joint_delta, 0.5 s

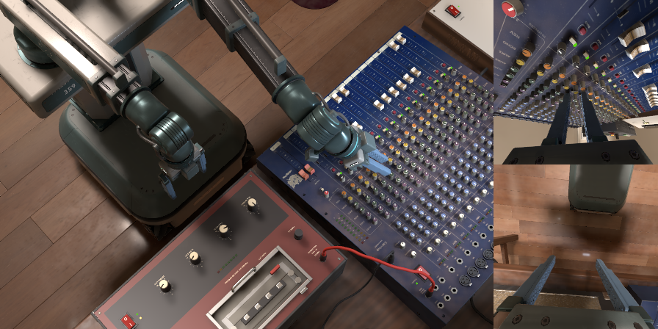R joints -2 24 3 0 -90 2, 477 -154 53, 0 0 -100, 0 100 0, 80. L joints -11 91 137 -34 -70 70, 770 162 106, 43 46 -78, -78 62 -7, 20. Torso joints 563. Camera 1005 -398 1389, -32 25 -91, 69 72 -4

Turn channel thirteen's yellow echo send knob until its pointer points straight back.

L505501501520498488480
